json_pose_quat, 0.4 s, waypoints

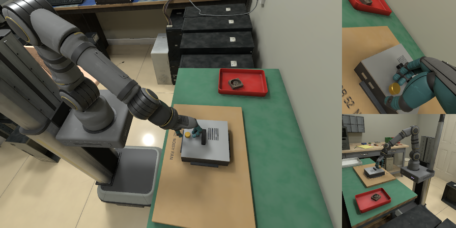R 446 -101 75, -1 0 -100, 99 15 -1, 32, tips 13 17 104, 20 61 105, 5 62 105. Base. Camera 474 -395 574, -15 60 -79, 99 10 -11
{"arm": {"position": [0.446, -0.101, 0.075], "rotation": [0.003, -0.654, -0.757, 0.005], "gripper": 0.032, "thumb": [0.013, 0.017, 0.104], "index": [0.020, 0.061, 0.105], "middle": [0.005, 0.062, 0.105]}, "base": [0.000, 0.000, 0.000]}

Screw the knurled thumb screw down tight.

{"arm": {"position": [0.447, -0.101, 0.075], "rotation": [0.001, -0.235, -0.972, 0.002], "thumb": [0.012, 0.016, 0.104], "index": [0.021, 0.061, 0.105]}}
